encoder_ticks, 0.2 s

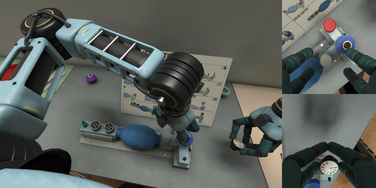R joints 105 57 -103 115 -68 87 26, 378 -183 128, -23 13 -96, -85 -52 13, 0, tips 19 -8 130, 19 5 131, -19 23 131, -19 -22 131. L joints 100 30 -86 132 -92 87 -13, 334 19 164, 23 -12 -97, -43 -90 1, 50, tips 19 33 131, 19 -33 131, -19 -33 131, -19 33 131. Torso joints 613. Base. Camera 123 31 528, 58 27 -77, 42 -91 0
3242,2698,873,3361,1278,3036,2339,0,19,-8,130,19,5,131,-19,23,131,-19,-22,131,3189,2392,1065,3551,998,3033,1901,50,19,33,131,19,-33,131,-19,-33,131,-19,33,131,613,0,0,2048

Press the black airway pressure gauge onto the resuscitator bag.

3299,2677,852,3440,1264,3008,2627,0,19,-6,130,19,1,129,-19,18,130,-19,-16,129,3175,2550,1077,3579,1093,3075,1761,51,19,34,131,19,-34,131,-19,-34,131,-19,34,131,612,0,0,2048
